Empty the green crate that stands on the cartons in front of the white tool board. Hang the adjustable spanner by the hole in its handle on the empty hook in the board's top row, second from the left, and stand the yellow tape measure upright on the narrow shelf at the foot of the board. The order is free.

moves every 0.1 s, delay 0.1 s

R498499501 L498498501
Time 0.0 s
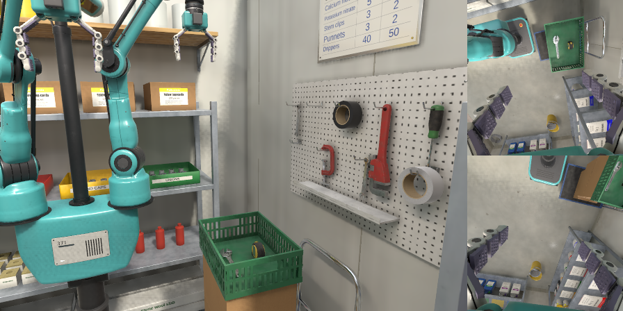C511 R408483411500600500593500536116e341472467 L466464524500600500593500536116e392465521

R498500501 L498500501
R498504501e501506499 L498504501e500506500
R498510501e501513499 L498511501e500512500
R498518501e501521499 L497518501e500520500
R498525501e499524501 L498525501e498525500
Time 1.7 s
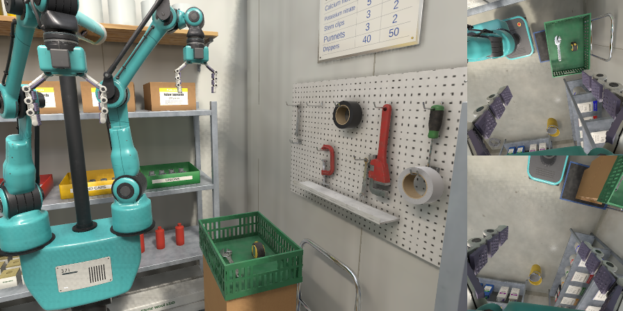C511 R408512411500600500593500536116e339499468 L466493524500600500593500536116e389493520

R498527501e500529499 L498527501e500528500
R498526501e501529499 L498526501e500528500
R498526500e501529499 L498526501e500528500
R498525500e502529498 L498525501e501528500
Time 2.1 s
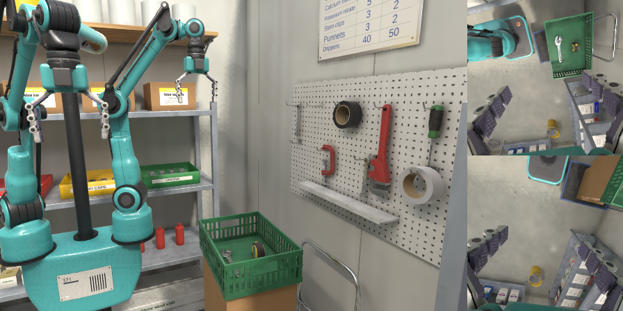C511 R408521411500600500593500536116e339508468 L466502524500600500593500536116e390502520

R498523500e504530496 L498522501e504528500
R498517501e506529495 L498517501e507524500
R498510501e506520495 L498510501e506516500
hold
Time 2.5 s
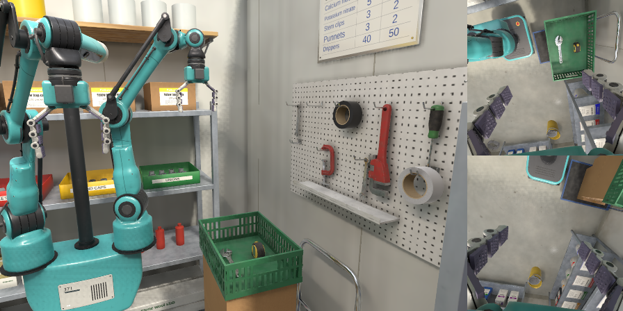C511 R408529411500600500593500536116e340517467 L466510524500600500593500536116e391511521

hold
hold
L504506501500500500482
L512514501499499500500
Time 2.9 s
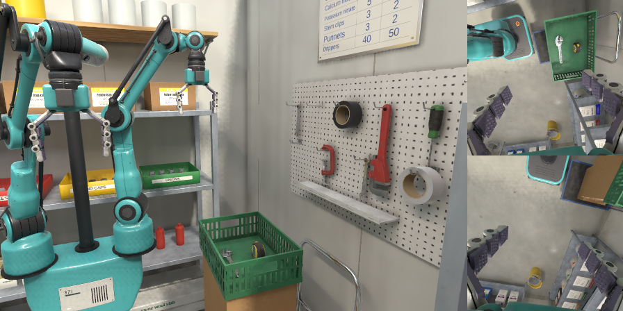C511 R408530411500600500593500536116e341520467 L466511524500600500593500536116e392513521

L526527502498495499500
L535537502497491498500
L542544503495485497500
L543547503494481496500
